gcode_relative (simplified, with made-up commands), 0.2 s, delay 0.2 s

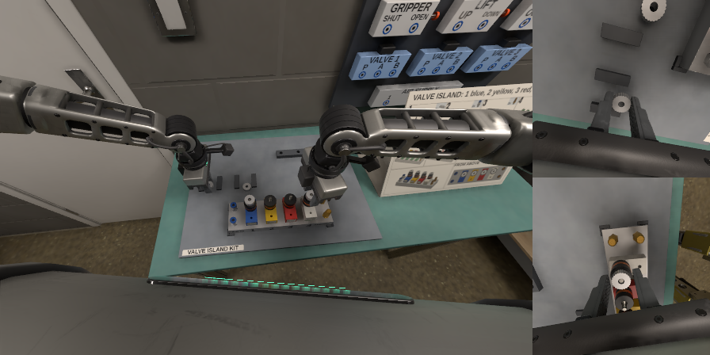R 323 -95 931, 0 0 -100, -96 -28 0, 34. L 373 199 860, 1 0 -100, -99 -16 -1, 24. Base. Head 4 57. Camera 110 5 1330, 54 4 -84, 7 -100 0

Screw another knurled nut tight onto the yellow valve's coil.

T1 G91 G1 X2.1 Y-0.7 Z20.9 A0.0 B0.1 C0.6 S34.4
T2 G91 G1 X-8.5 Y-24.0 Z38.6 A-0.2 B-0.2 C18.2 S1.3
